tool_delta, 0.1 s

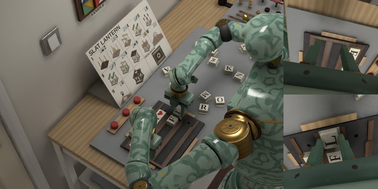R 78 1406 1088, -1 100 -3, 82 -1 -58, 33. L -54 1336 846, 0 100 1, -81 0 59, 44. Base. Camera 1457, -4 76 64, 100 5 0

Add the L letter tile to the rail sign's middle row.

R483500502500500500490 L500500500
